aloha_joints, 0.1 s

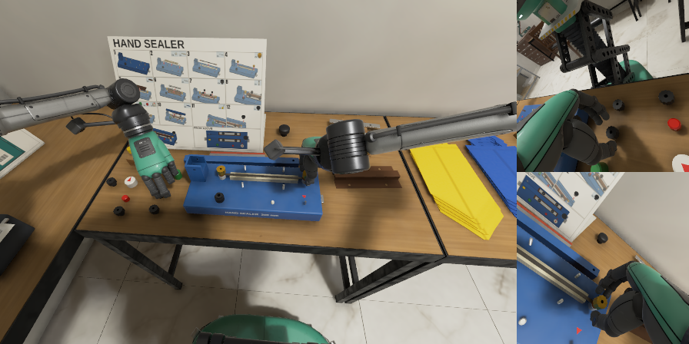R joints 118 37 -126 122 48 -61 99, 477 -80 77, -1 -1 -100, 100 4 -1, 27, tips 15 26 124, 24 67 126, 7 68 125, -10 40 66, -22 39 60. L joints 91 55 -100 81 120 -92 -124, 443 283 40, 0 0 -100, 83 56 0, 33, tips 16 -22 125, 24 -71 125, 7 -70 125, -10 -40 66, -21 -39 60. Torso joints 212. Base. Head 4 43. Camera 151 6 494, 61 6 -79, 8 -100 -1
[1.590, 0.958, -1.749, 1.414, 2.086, -1.610, -2.158, 0.35, 0.016, -0.022, 0.125, 0.024, -0.071, 0.125, 0.007, -0.070, 0.125, -0.010, -0.040, 0.066, -0.021, -0.039, 0.060, 2.057, 0.644, -2.201, 2.130, 0.836, -1.063, 1.729, 0.28, 0.015, 0.026, 0.124, 0.024, 0.067, 0.126, 0.007, 0.068, 0.125, -0.010, 0.040, 0.066, -0.022, 0.039, 0.060, 0.212, 0.000, 0.000, 0.000, 0.077, 0.746]

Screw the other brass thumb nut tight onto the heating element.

[1.591, 0.959, -1.749, 1.415, 2.086, -1.610, -2.158, 0.35, 0.015, -0.023, 0.125, 0.024, -0.071, 0.125, 0.007, -0.070, 0.125, -0.010, -0.041, 0.066, -0.021, -0.039, 0.060, 2.063, 0.785, -2.225, 2.113, 0.883, -0.724, 1.203, 0.28, 0.014, 0.025, 0.124, 0.024, 0.065, 0.126, 0.007, 0.068, 0.125, -0.010, 0.040, 0.066, -0.021, 0.039, 0.060, 0.212, 0.000, 0.000, 0.000, 0.077, 0.745]
